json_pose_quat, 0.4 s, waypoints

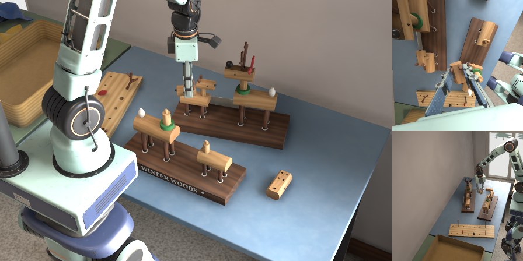R 426 -53 252, 1 0 -100, -85 -52 -1, 30. Base. Camera -602 -708 1208, 63 38 -68, 51 -86 -2
{"arm": {"position": [0.426, -0.053, 0.252], "rotation": [0.002, -0.872, 0.490, -0.003], "gripper": 0.030}, "base": [0.000, 0.000, 0.000]}

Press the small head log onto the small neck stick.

{"arm": {"position": [0.362, -0.130, 0.233], "rotation": [0.001, -0.772, 0.636, -0.001], "gripper": 0.000}}
